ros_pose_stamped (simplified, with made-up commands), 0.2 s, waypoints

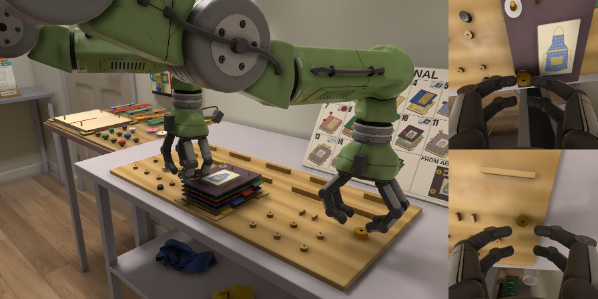R 458 -283 844, -9 -1 -100, 13 -99 0, 32, tips 18 -24 131, 18 24 131, -18 24 130, -18 -23 131. L 353 57 870, -8 1 -100, -14 -99 0, 19, tips 19 18 131, 18 -17 131, -18 -17 130, -18 14 130. Base. Camera -100 -529 1183, 66 68 -33, 71 -70 -2
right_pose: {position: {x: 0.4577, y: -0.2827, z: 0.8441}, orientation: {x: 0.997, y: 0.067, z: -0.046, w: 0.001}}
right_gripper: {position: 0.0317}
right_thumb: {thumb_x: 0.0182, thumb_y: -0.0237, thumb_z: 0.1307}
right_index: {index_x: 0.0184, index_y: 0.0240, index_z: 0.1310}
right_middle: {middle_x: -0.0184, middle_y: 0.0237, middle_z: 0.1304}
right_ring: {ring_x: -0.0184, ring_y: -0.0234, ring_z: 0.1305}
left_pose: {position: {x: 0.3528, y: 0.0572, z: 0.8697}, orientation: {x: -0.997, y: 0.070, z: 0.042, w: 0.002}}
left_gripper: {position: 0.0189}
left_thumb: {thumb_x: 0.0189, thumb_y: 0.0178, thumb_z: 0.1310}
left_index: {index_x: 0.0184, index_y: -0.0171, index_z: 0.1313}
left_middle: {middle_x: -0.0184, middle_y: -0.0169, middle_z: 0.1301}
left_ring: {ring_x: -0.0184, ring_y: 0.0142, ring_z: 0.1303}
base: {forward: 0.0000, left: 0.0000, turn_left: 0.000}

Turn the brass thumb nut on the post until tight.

right_pose: {position: {x: 0.4580, y: -0.2827, z: 0.8443}, orientation: {x: 0.997, y: 0.067, z: -0.046, w: 0.001}}
right_gripper: {position: 0.0321}
right_thumb: {thumb_x: 0.0183, thumb_y: -0.0236, thumb_z: 0.1307}
right_index: {index_x: 0.0184, index_y: 0.0244, index_z: 0.1312}
right_middle: {middle_x: -0.0184, middle_y: 0.0233, middle_z: 0.1305}
right_ring: {ring_x: -0.0184, ring_y: -0.0230, ring_z: 0.1306}
left_pose: {position: {x: 0.3532, y: 0.0590, z: 0.8692}, orientation: {x: -0.993, y: 0.113, z: 0.042, w: 0.004}}
left_gripper: {position: 0.0210}
left_thumb: {thumb_x: 0.0189, thumb_y: 0.0199, thumb_z: 0.1308}
left_index: {index_x: 0.0184, index_y: -0.0173, index_z: 0.1299}
left_middle: {middle_x: -0.0184, middle_y: -0.0129, middle_z: 0.1301}
left_ring: {ring_x: -0.0184, ring_y: 0.0113, ring_z: 0.1303}
